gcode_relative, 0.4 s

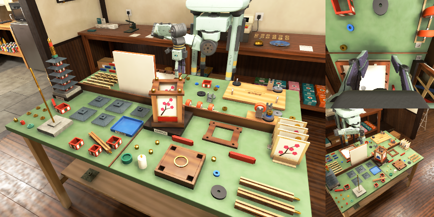R 556 -87 120, 0 1 -100, 100 -1 0, 62. Base. Camera 1622 347 642, -73 -39 -56, -43 90 -5

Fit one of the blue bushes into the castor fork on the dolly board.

G91 G1 X15.3 Y-97.5 Z-3.2 A0.4 B0.1 C0.6 S61.7
